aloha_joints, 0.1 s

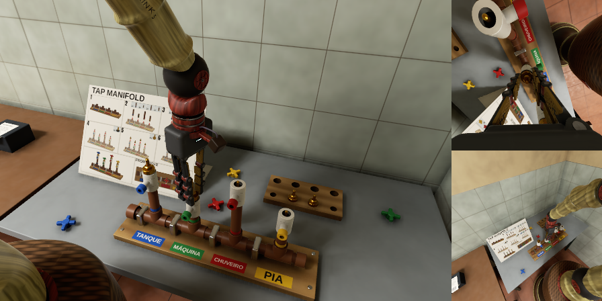R joints 42 -4 37 113 0 33 -90, 329 -272 178, -1 1 -100, -74 67 1, 28. Torso joints 263. Base. Camera -177 -322 638, 82 -4 -57, -4 -100 2
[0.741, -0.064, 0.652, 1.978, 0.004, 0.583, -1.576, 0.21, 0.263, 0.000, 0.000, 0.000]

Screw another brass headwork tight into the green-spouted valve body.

[0.742, -0.062, 0.652, 1.977, 0.004, 0.581, -1.575, 0.01, 0.263, 0.000, 0.000, 0.000]
